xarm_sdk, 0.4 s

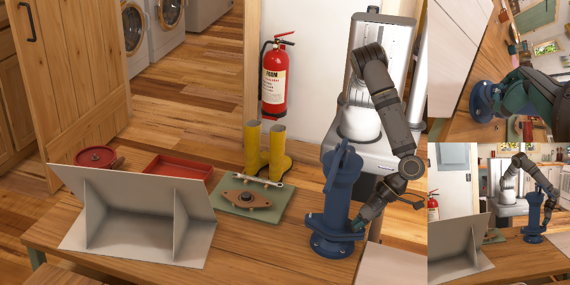R 507 88 75, -11 -35 -93, 90 -43 6, 3, tips 15 27 89, 15 49 91, 6 36 60. Base. Camera 1649 198 1035, -77 -36 -53, -41 91 -2
arm.set_servo_cartesian([506.8, 88.4, 75.5, 176.4, 21.1, 63.1])
arm.set_gripper_position(28)
arm.move_thumb(14.6, 27.3, 89.4)
arm.move_index(15.4, 48.7, 90.6)
arm.move_middle(5.6, 36.4, 59.6)
base.move(0.0, 0.0, 0.0)

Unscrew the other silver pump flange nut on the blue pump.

arm.set_servo_cartesian([509.0, 89.3, 74.9, 177.9, 23.7, 97.7])
arm.set_gripper_position(0)
arm.move_thumb(15.5, 34.2, 87.5)
arm.move_index(16.4, 41.7, 88.6)
arm.move_middle(5.7, 36.4, 54.9)
base.move(0.1, 0.0, 0.0)
